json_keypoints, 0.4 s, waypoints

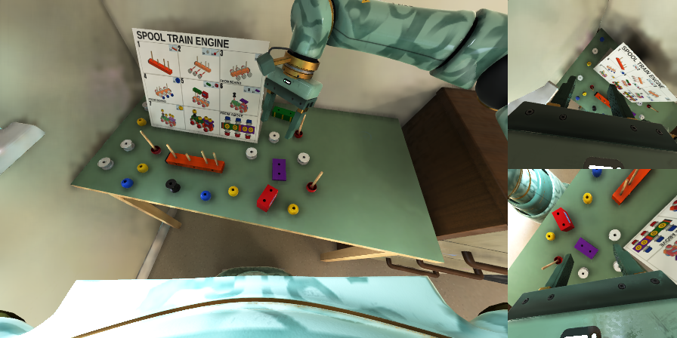R 504 -63 177, -23 23 -94, 73 68 -1, 73. L 634 432 493, 30 5 -95, 27 -96 3, 58. Base. Camera 191 0 488, 51 -1 -86, -1 -100 0
{"right": {"points": [532.1, -90.8, 290.2, 470.0, -94.2, 177.6, 538.0, -31.2, 176.4]}, "left": {"points": [597.7, 425.0, 607.0, 644.4, 393.9, 494.0, 623.7, 469.1, 491.7]}, "base": [0.0, 0.0, 0.000]}

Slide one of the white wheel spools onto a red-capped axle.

{"right": {"points": [554.5, -58.6, 180.7, 499.5, -13.1, 76.7, 573.9, 9.7, 76.5]}, "left": {"points": [597.6, 425.0, 607.3, 644.2, 393.8, 494.2, 623.5, 469.0, 491.9]}, "base": [0.1, 0.1, 0.000]}
